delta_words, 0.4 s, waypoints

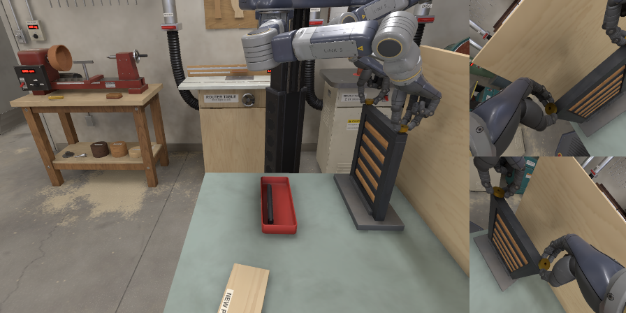R 402 264 640, 0 100 0, 92 0 40, 19, tips 14 28 124, 25 63 125, 6 62 124, -9 40 61, -21 39 55. L 419 265 861, 0 100 0, -98 0 20, 20, tips 16 -25 124, 24 -60 126, 6 -61 125, -10 -40 64, -21 -39 58. Base. Camera 578, -1 47 88, 100 3 0

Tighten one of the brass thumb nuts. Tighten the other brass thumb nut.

R near 1 cw 39 close 15t503515496i498490497m500494498r499500496l500501497 L left 1 near 1 cw 39 close 16t500481495i498511496m499510496r500500496l501500496 B500500500
